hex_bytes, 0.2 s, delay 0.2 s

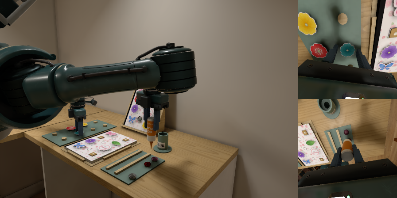R 15 270 736, 0 100 1, 78 0 -63, 30. L -331 399 993, 0 100 0, 50 0 -87, 56. Base. Camera 419, 0 23 97, 100 -2 0

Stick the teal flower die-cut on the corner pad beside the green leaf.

800800800800800800C4D7FF8008007FE80D8009EC800800800
